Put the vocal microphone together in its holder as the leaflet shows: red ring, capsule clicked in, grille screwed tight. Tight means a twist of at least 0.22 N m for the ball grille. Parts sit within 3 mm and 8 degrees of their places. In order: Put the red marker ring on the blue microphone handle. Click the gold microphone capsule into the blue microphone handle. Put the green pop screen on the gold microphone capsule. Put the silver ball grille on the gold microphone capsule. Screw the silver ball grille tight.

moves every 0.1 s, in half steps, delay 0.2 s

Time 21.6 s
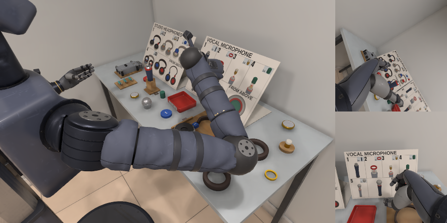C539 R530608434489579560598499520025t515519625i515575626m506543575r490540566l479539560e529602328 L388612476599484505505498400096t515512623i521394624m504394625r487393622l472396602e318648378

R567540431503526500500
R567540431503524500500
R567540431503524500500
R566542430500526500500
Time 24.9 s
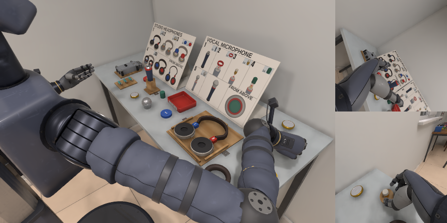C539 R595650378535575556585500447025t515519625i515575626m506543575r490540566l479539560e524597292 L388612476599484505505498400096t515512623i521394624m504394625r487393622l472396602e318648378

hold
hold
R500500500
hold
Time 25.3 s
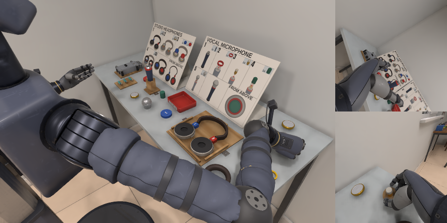C539 R596653381535575556585500447025t515519625i515575626m506543575r490540566l479539560e524602296 L388612476599484505505498400096t515512623i521394624m504394625r487393622l472396602e318648378

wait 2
Rt500505500i500494500
R499498499
Rt500505500i500494500
Rt500505500i500494500
Rt500504500i500494500
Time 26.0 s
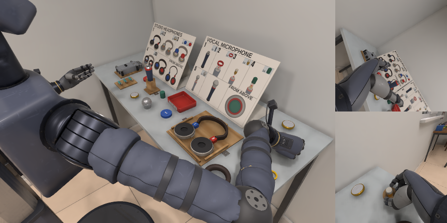C539 R596653381535575556585500447019t515523625i515570626m506543575r490540566l479539560e524602296 L388612476599484505505498400096t515512623i521394624m504394625r487393622l472396602e318648378

Rt499505500i500494500
Rt500505500i501493500
Rt500505500i501493500
R500500500t500502499i500496499
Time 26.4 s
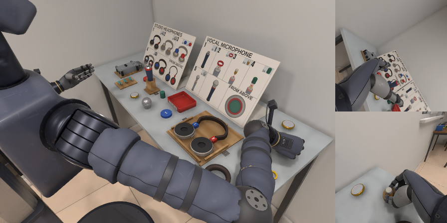C539 R596653381535575556585500447011t515528625i515564626m506543575r490540566l479539560e524602296 L388612476599484505505498400096t515512623i521394624m504394625r487393622l472396602e318648378

Rt501506498i501493497m500500498r500500499l500500499
Rt501511497i501490496m500500497r500500497l500500497
Rt501513496i502489496m500500497l501500497
R500492500m500500497r500500497
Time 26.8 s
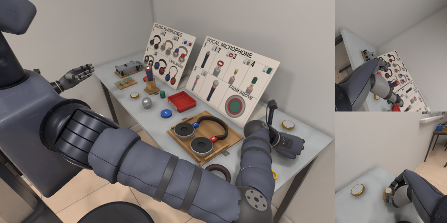C539 R596653381535575556585500447008t515529625i515560626m506544574r490540566l479539560e524602296 L388612476599484505505498400096t515512623i521394624m504394625r487393622l472396602e318648378

R500480500m500500497r500500497l501501498
R494462503500498500500i502489496m500500497l500500498
R487446506500496500500m500500497r500500497l500500498
R467442517500492500500m500500497r500500497l500500498
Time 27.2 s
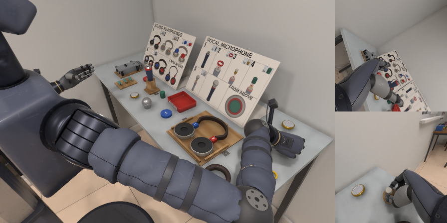C539 R596652381535575556585500447007t515531624i516560625m506544570r491540562l479540556e524601296 L388612476599484505505498400096t515512623i521394624m504394625r487393622l472396602e318648378

R437452532500482500500
R420462542500476500500m500500497r499501498l500501498
R414466545500476500500
R415466546500478500500m500500497l500501498
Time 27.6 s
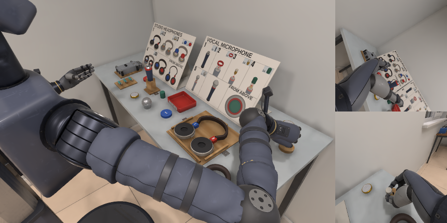C539 R588640385531575559588500453007t515531624i516560625m507544567r491540559l479540554e524596293 L388612476599484505505498400096t515512623i521394624m504394625r487393622l472396602e318648378

R417468551500478500500m500501498r500501499
R418472558500480500500
R422474562500482500500
R424476565501484501500t502511497r500501499l500501499
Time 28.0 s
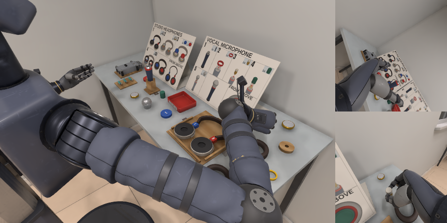C539 R566632397520575563596499471007t515531624i516560625m507545563r490541557l478541552e525597294 L388612476599484505505498400096t515512623i521394624m504394625r487393622l472396602e318648378

R424478568501486501500
R427480568500482500500
R433480566500474500500
R436482563500466500500
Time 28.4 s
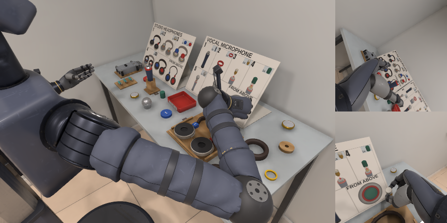C539 R551628409513575565598500481007t515531624i516560625m507545563r490542556l478542551e526603303 L388612476599484505505498400096t515512623i521394624m504394625r487393622l472396602e318648378

R434482567500464500500
R434482570500464500500
R432482574500464500500
R432482574500466500500
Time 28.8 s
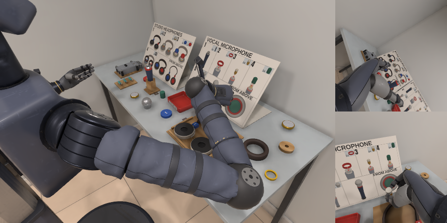C539 R536624424498575566600500504007t515531624i516560625m507545563r490542556l478542551e527607314 L388612476599484505505498400096t515512623i521394624m504394625r487393622l472396602e318648378

R432482574501468501500
R434482576501468501500
R432484577500470500500
R432482577500470500500
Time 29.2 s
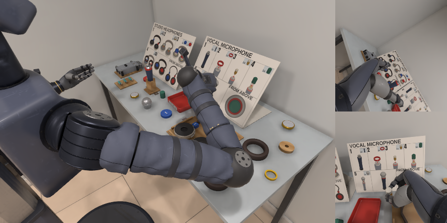C539 R520620440480575563596500529007t515531624i516560625m507545563r490542556l478542551e527609328 L388612476599484505505498400096t515512623i521394624m504394625r487393622l472396602e318648378

R432482577500470500500
R434484576500472500500
R433484579503474500500
R433484579503472500500
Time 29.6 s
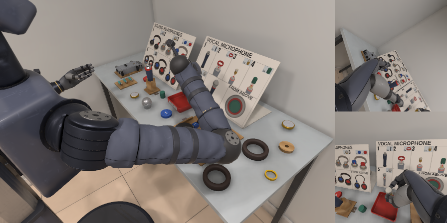C539 R504616457466575557586500551007t515531624i516560625m507545563r490542556l478542551e524609345 L388612476599484505505498400096t515512623i521394624m504394625r487393622l472396602e318648378

R433484579500472500500
R433484579500474500500
R432484577500474500500
R437484573501474501500e454484571
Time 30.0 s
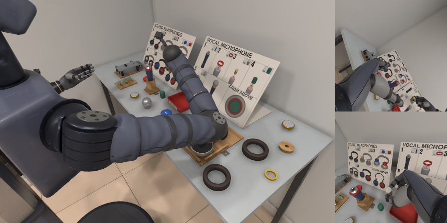C539 R489613474455575548573500568007t515531624i516560625m507545563r490542556l478542551e518606363 L388612476599484505505498400096t515512623i521394624m504394625r487393622l472396602e318648378

R443484568501476501500
R455490554501480499500
R471492534501488499500
R488496516
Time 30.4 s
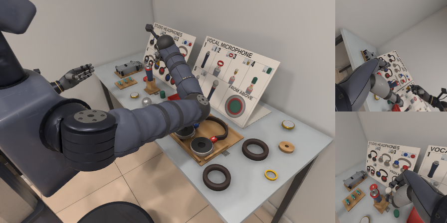C539 R474610490446575538558501581007t516531624i516560625m507545563r490542556l478542551e508601378 L388612476599484505505498400096t515512623i521394624m504394625r487393622l472396602e318647378

R497498505
hold
hold
hold
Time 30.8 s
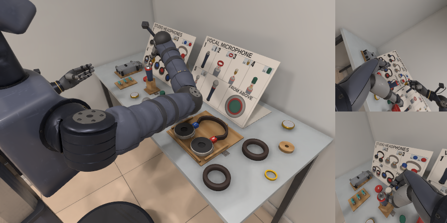C539 R470608495444575535553500585007t516531624i516560625m507545563r490542556l478542551e504599383 L388612476599484505505498400096t515512623i521394624m504394625r487393622l472396602e318647378

hold
R501498499500498500500
hold
hold
R500500500
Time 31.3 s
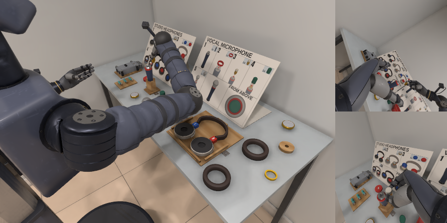C539 R470608495444575535553500585007t516531624i516560625m507545563r490542556l478542551e504599383 L388612476599484505505498400096t515512623i521394624m504394625r487393622l472396602e318647378

hold
R490504507
R474510518
R462514526500502500500
R460516528
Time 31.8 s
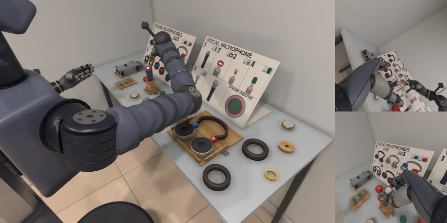C539 R468609496444575535553500585007t516531624i516560625m507545563r490542556l478542551e504599384 L388612476599484505505498400096t515512623i521394624m504394625r487393622l472396602e318647378

R472520520
R487522509
R497524503
R500524500
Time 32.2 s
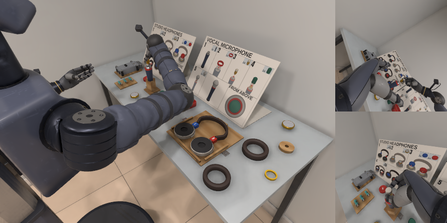C539 R461613501444575535553500585007t516531624i516560625m507545563r490542556l478542551e498600388 L388612476599484505505498400096t515512623i521394624m504394625r487393622l472396602e318647378

R500518500
hold
hold
hold
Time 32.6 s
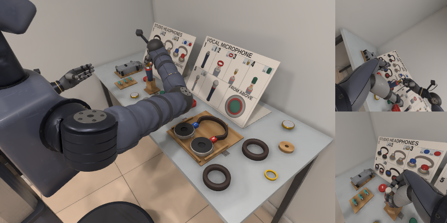C539 R461618501444575536554500584007t516531624i516560625m507545563r490542556l478542551e497602388 L388612476599484505505498400096t515512623i521394624m504394625r487393622l472396602e318647378

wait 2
R500506500t503522493i503480493m500500501r500501501l501499501
R501512499t504534485i506468484
R501518499t505539480i507463479
R500524500499500501500i508463478r499500499
R500528500i508462478m500500499
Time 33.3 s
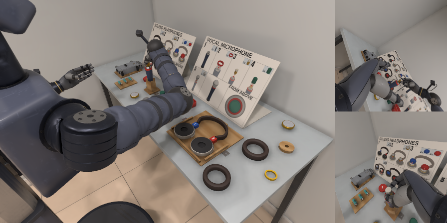C539 R461618501444575536553499584006t516532624i516560625m507545564r490543557l479541551e497602388 L388612476599484505505498400096t515512623i521394624m504394625r487393622l472396602e318647378

R501534501l500501499
R501538501t502537481r500501499
R500542500
hold
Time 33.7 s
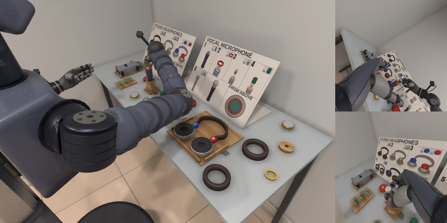C539 R461619501443574537553499585005t519533623i516560625m507545563r490542556l478541551e497603387 L388611475599484505505498400096t515512623i521394624m504394625r487393622l472396602e318647378

R498540504
hold
hold
R500530503
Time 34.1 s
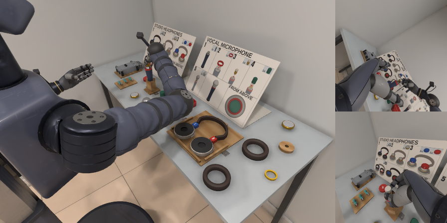C539 R461619501443573538553498585005t520533623i516560625m507545563r490543556l478542551e497604387 L388611475599484505505499400096t515512623i521394624m504394625r487393622l472396602e318647378

R500518503
R500510503
R500500503
R500492500
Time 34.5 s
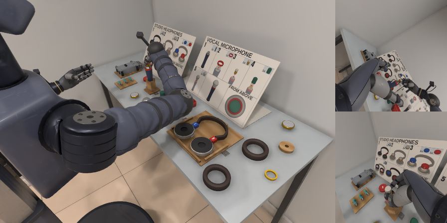C539 R461619501443574537553499585005t520533623i516560625m507545563r490543556l478542551e498603387 L388611475599484505505498400096t515512623i521394624m504394625r487393622l472396602e318648378

R500484500
R500484500e496498504
hold
hold
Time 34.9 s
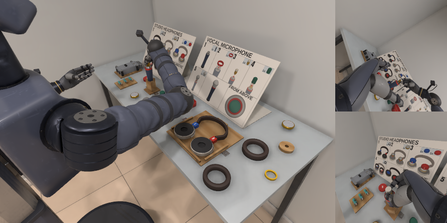C539 R461618501444575535554500584005t517533623i515561625m507545563r490543556l478542551e498602388 L388612476599484505505498400096t515512623i521394624m504394625r487393622l472396602e318648378

Rt504537481
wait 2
R499500499
R499506499
R499508499
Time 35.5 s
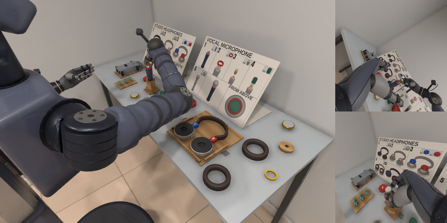C539 R461617501444575536554500584005t517533623i515561625m507545563r490543556l478542551e497602388 L388612476599484505505498400096t515512623i521394624m504394625r487393622l472396602e318647378

R501508499
hold
Rt505537481
hold
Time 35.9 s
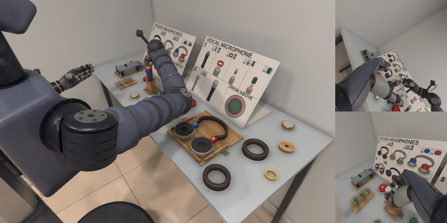C539 R461618501444575536553500584005t517533623i515561625m507545563r490543556l478542551e497603388 L388612476599484505505498400096t515512623i521394624m504394625r487393622l472396602e318647378

R500498500
hold
Li499500500m500507500r500502500
Li497500500m500533494r500520501l501508504
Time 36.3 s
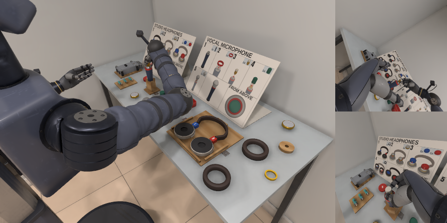C539 R461618501444575536554500584005t518533623i515561625m507545563r490543556l478542551e497603388 L388612476599484505505498400096t515512623i521394624m504394625r487393622l472396602e318647378

Li495500500m501555473r501551487l503537506
Lm502549457r502561457l507561486
Li497500500m502526462r502540448l506552460
Lr502513464l504525456
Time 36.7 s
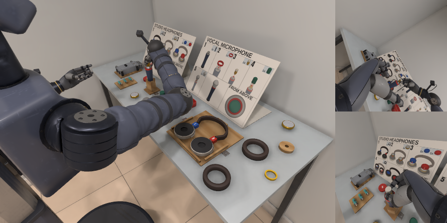C539 R461618501444575536554500584005t518533623i515561625m507545563r490543556l478542551e497603388 L388612476599484505505498400075t515512623i517396624m505449598r488447605l475437607e318647378

Lm500502493r501501488l500503475
Rt506537481 Lm500500494r500500498l500500492
R499500499t504529487i506470485 L504500499t500496501i500508501m500500496r500500496l500499495
Rt501510497i502489497 L521508500500498508500t500488501i500516501
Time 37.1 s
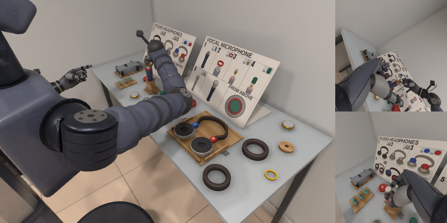C539 R461618501444575536554500584005t518533623i515561625m507545563r490543556l478542551e497603388 L388612476599484505505498400072t515512623i515395624m506457578r490460570l478461564e318647378

Rt499499500i500501500 L544516501498498518500t500487501i500515501
Rt500498500i500502500 L566524502497498524500t500487500i500513500e508508533
R503498500t500498500i500503500 L579528501497496530500t500488500i500513500e552532531
R514478495t500497500i499504500 L586530503497494532500t500487500i500505500e583544530
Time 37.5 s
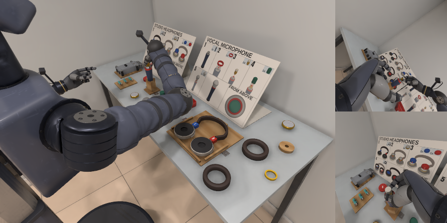C539 R461618501444575536553500584008t518531624i516562626m507545563r490543556l478542551e497603388 L395615476600493506506497400051t515500624i515411625m506456575r490460566l478461560e316646380

R529454487t499489500i500511500m500498503r500498504l500498504 L588532505497494535500t500489500i500505500
R556456482500506500500t498487500i500513500m500499507r500499503l500499503 L590532505495494537500t500492500i500509500m500500499e581530545
R586476479500514500500m500501507r500498507l501498506 L592532504495494537500t500501500i500502500e558516558
R602494479500518500500m500500506r500499504l500500503 L593534505498494537500t500495499i500506499e555510564
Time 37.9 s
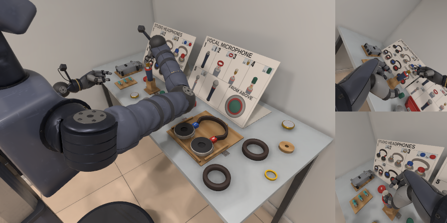C539 R465612500444574536554500584019t517523624i515571626m507544565r490542558l478541553e499601387 L414623477598517509510496401032t515485624i515421625m506456575r490460566l478461560e332655387

R605500479500518500500t499499500m499500505r500500504l500500503 L592534506498494537500t500499500i500497500e560506567
R587500483500514500500r500500502l500500502 L590534505497494535500i500498500m500500501e561498574
R564500488500510500500m500500502r500500502 L592534504497494535500t500502500e565492579
R534500493500506500500r500500502 L593534505495496537500t500501500e571484579
